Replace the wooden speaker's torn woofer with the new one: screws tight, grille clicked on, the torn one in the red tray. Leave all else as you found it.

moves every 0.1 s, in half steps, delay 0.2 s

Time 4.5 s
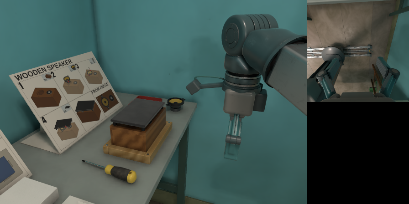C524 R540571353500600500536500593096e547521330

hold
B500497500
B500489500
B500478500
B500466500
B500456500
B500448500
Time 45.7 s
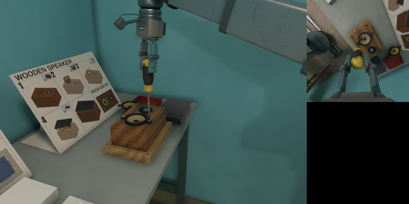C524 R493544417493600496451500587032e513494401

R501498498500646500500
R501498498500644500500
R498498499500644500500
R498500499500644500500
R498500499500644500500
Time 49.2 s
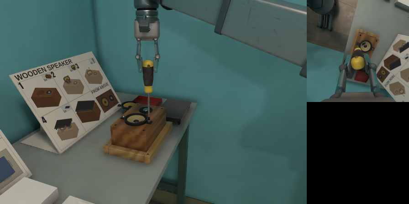C524 R493545417501600492401500489032e508494403

R500506500
hold
hold
R500500500500500500500
R500494500500512500500
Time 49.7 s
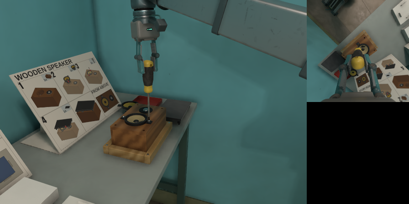C524 R493545417504600493414500449032e506494403

R500492500500554500500
R502492499500598500500
R502496499500630500500
R502500501500640500500
R500500500500644500500
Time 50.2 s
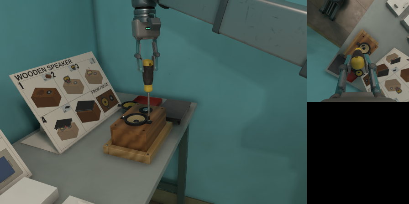C524 R493544417502600492403500475032e507493403

R500500500500644500500
R501500498500644500500
R502500499500644500500
R501500498500644500500
R500500500500644500500
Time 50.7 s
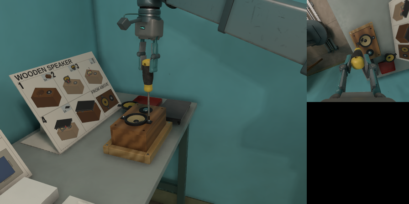C524 R493544417494600494433500574032e512493402

R500500500500644500500
R500498500500646500500
R501498498500646500500
R498498499500644500500
R498500499500644500500
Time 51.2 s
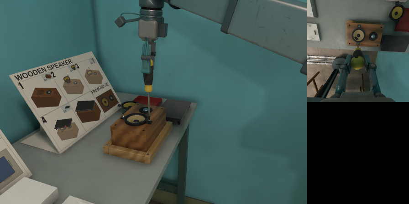C524 R493544417492600502526500596032e513494397

R498500499500644500500
R500500500500644500500
R500500500500644500500
R500500500500644500500
R498500499500644500500
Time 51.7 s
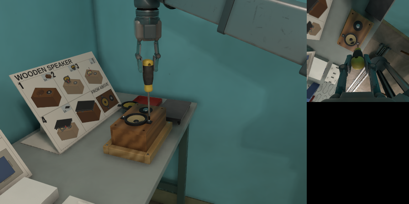C524 R493544417499600508600500508032e510493394

R498506499500646500500
R500512500500630500500
R500512500500546500500
R501508498500450500500
R501506498500384500500
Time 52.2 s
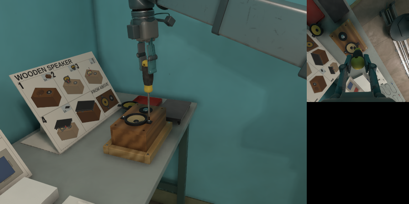C524 R493545417507600505553500415032e506494397

R500506500498360499500
R500506500498354499500
R500506500498352499500
R502506501500352500500
R502506501500352500500
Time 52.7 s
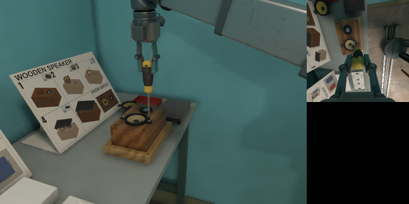C524 R493545417502600508595500468032e508494395

R502506501500352500500
R500506500501352498500
R500506500501352498500
R500506500501352498500
R499506502500352500500
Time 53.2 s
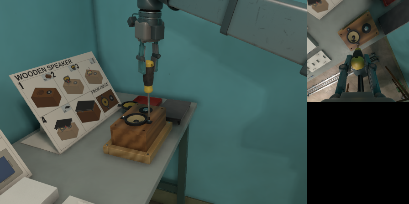C524 R493545417494600506571500571032e513494395

R499506502500352500500
R499506502500352500500
R499506502500352500500
R499506502500352500500
R499506502500352500500
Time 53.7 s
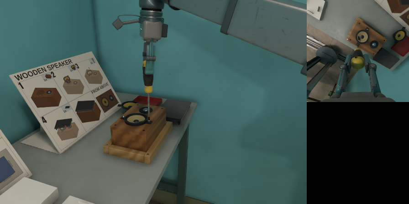C524 R493545417492600497467500594032e513494400

R500506500500352500500
R500506500500352500500
R500506500500352500500
R499506502500360500500
R499506502498402499500
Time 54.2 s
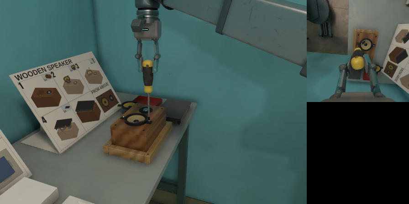C524 R493545417499600492401500512032e509494403

R499506502500448500500
R500506500
R500506500500494500500
hold
hold
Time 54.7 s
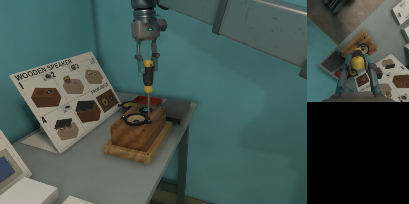C524 R493545417504600493414500449032e507494403

R500500500500502500500
R500494500500512500500
R500492500500552500500
R501492498500598500500
R502496499500630500500
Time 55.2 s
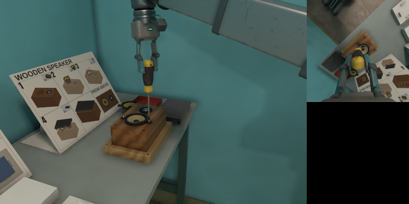C524 R493545417504600493413500451032e507494403

R500500500500642500500
R502500501500644500500
R500500500500644500500
R502500499500644500500
R501500498500644500500
